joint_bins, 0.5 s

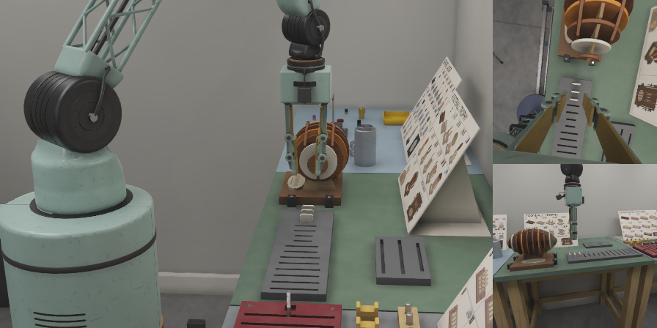R joints 42 34 125 2 21 -43, 489 -409 136, 1 1 -100, -1 -100 -1, 44. Torso joints 230. Base. Camera -1321 -517 700, 95 13 -29, 13 -99 -3

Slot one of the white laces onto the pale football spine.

135 154 142 124 88 124 64 128 128 128 128
